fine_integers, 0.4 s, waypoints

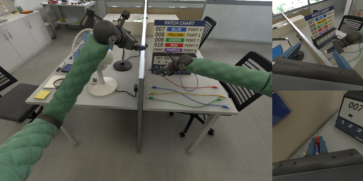R 847 -184 123, 51 56 -66, 74 -68 0, 13. L 774 -32 375, 72 -56 -41, -70 -62 -36, 110. Base. Camera 146 -6 626, 72 -3 -69, -4 -100 0
84720,-18373,12267,-23698,-10378,-10793,1272,77378,-3212,37534,21768,-12889,16131,11000,0,0,0

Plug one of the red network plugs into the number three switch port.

85007,-21370,12661,-26825,-5020,-12209,0,77404,-3204,37513,21772,-12888,16135,11000,2,3,3
